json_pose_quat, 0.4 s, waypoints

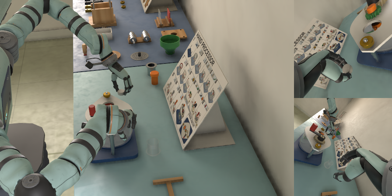R 470 -139 208, 13 22 -97, 48 84 26, 36, tips 12 15 105, 20 63 105, 5 64 106. L 478 268 102, 0 1 -100, -82 57 1, 23, tips 13 -20 104, 20 -57 105, 6 -55 105. Base. Camera 419 -1297 1082, 8 83 -55, 99 -12 -4
{"right": {"position": [0.470, -0.139, 0.208], "rotation": [0.036, 0.253, 0.958, 0.127], "gripper": 0.036, "thumb": [0.012, 0.015, 0.105], "index": [0.020, 0.063, 0.105], "middle": [0.005, 0.064, 0.106]}, "left": {"position": [0.478, 0.268, 0.102], "rotation": [0.001, 0.461, -0.887, -0.004], "gripper": 0.023, "thumb": [0.013, -0.020, 0.104], "index": [0.020, -0.057, 0.105], "middle": [0.006, -0.055, 0.105]}, "base": [0.000, 0.000, 0.000]}

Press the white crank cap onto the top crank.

{"right": {"middle": [0.005, 0.064, 0.105]}, "left": {"position": [0.459, 0.198, 0.203], "rotation": [0.004, 0.235, -0.972, -0.004], "gripper": 0.008, "thumb": [0.014, -0.031, 0.102], "index": [0.019, -0.050, 0.104], "middle": [0.006, -0.052, 0.104]}}
